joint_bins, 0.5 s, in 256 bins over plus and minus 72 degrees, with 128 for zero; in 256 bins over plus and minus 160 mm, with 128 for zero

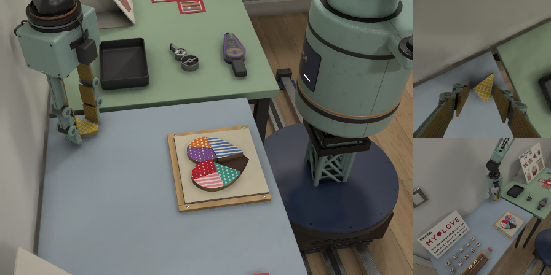R joints -20 40 110 0 30 53, 712 244 832, 0 0 -100, -55 -83 0, 58. Torso joints 57. Base. Camera 586 990 1511, -12 -69 -71, -99 17 1

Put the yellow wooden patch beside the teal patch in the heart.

128 128 128 128 128 128 53 128 128 128 128
